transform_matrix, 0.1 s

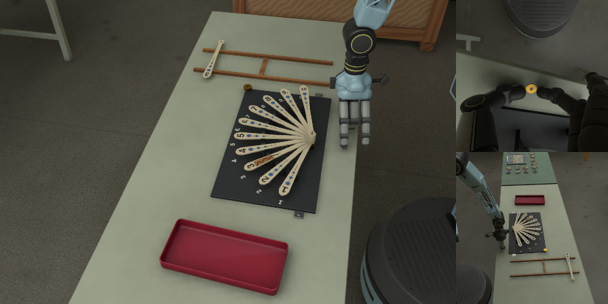R 442 -146 -2, 0 9 -100, 7 99 9, 18, tips 0 -23 157, 30 108 169, 0 18 160, -30 109 169. Camera 855 937 1008, -3 -70 -71, -100 8 -4
matrix: -0.997 0.073 0.002 0.442 0.073 0.993 0.094 -0.146 0.005 0.094 -0.996 -0.002; gripper: 0.018; thumb: 0.000 -0.023 0.157; index: 0.030 0.108 0.169; middle: 0.000 0.018 0.160; ring: -0.030 0.109 0.169

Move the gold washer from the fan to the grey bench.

matrix: -0.992 0.122 0.007 0.444 0.122 0.988 0.094 -0.146 0.005 0.094 -0.996 0.015; gripper: 0.020; thumb: 0.000 -0.023 0.158; index: 0.030 0.115 0.165; middle: 0.000 0.020 0.160; ring: -0.030 0.115 0.165
